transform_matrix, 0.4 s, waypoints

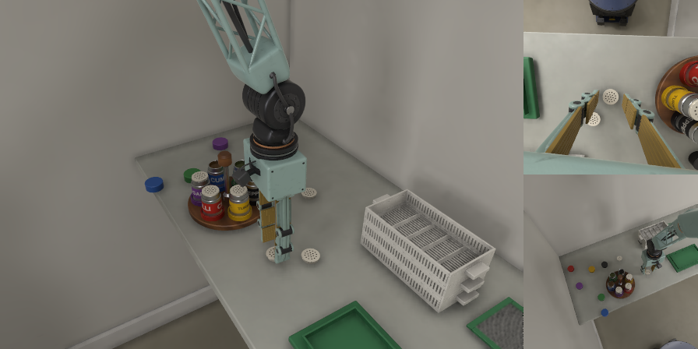R 758 1 46, 0 0 -100, 11 99 0, 59. Camera 406 -578 694, 40 72 -57, 86 -50 -3
matrix: -0.994 0.112 -0.001 0.758 0.112 0.994 0.000 0.001 0.001 0.000 -1.000 0.046; gripper: 0.059

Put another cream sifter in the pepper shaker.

matrix: -0.994 0.113 0.000 0.758 0.113 0.994 0.000 0.001 0.000 0.000 -1.000 0.033
